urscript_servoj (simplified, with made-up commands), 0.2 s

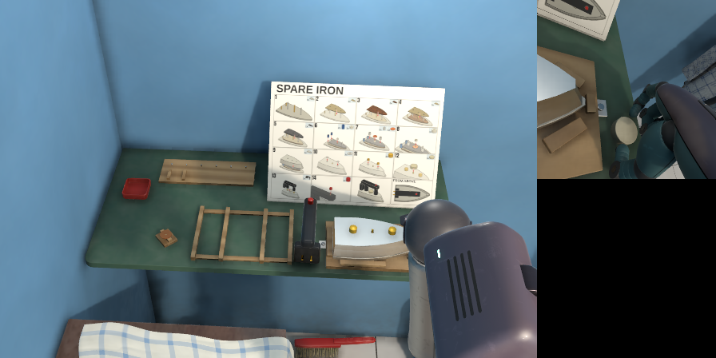R joints 0 12 -57 130 -30 7 51, 272 -343 853, 1 -5 -100, 25 -97 5, 26, tips 16 19 106, 16 75 108, 6 45 63, -10 43 56, -22 42 51. Torso joints 545. Base. Camera -202 623 2014, 56 -48 -67, -66 -75 0
servoj([0.0077, 0.2056, -1.0015, 2.2664, -0.5321, 0.1251, 0.8849])
rq_move(186)
set_thumb([0.016, 0.019, 0.106])
set_index([0.016, 0.075, 0.108])
set_middle([0.006, 0.045, 0.063])
set_ring([-0.010, 0.043, 0.056])
set_little([-0.022, 0.042, 0.051])
set_torso([0.545])
set_base([0.000, 0.000, 0.0000])

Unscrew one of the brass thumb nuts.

servoj([-0.1372, 0.0828, -1.1126, 2.2298, -0.6276, 0.2684, 0.9269])
set_middle([0.006, 0.044, 0.068])
set_ring([-0.010, 0.042, 0.059])
set_little([-0.022, 0.040, 0.055])
